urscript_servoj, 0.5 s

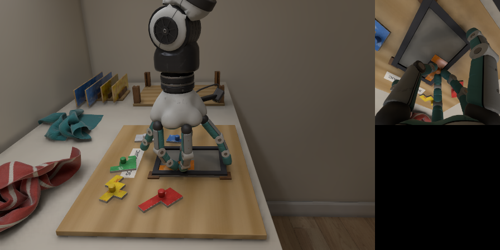R joints 9 49 99 0 32 -93, 593 -83 38, 0 0 -100, 10 99 0, 12, tips 0 -13 147, 89 -29 145, 9 12 147, -8 12 146, -97 -32 142. Torso joints 747. Camera 475 367 322, 20 -89 -40, -98 -21 -2
servoj([0.1554, 0.8625, 1.7290, -0.0050, 0.5507, -1.6175])
rq_move(235)
set_thumb([0.000, -0.013, 0.147])
set_index([0.089, -0.029, 0.145])
set_middle([0.009, 0.012, 0.147])
set_ring([-0.008, 0.012, 0.146])
set_little([-0.097, -0.032, 0.142])
set_torso([0.747])

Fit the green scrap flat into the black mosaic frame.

rq_move(223)
set_thumb([0.000, -0.018, 0.147])
set_index([0.111, -0.036, 0.131])
set_middle([0.011, 0.015, 0.147])
set_ring([-0.010, 0.015, 0.146])
set_little([-0.111, -0.036, 0.132])
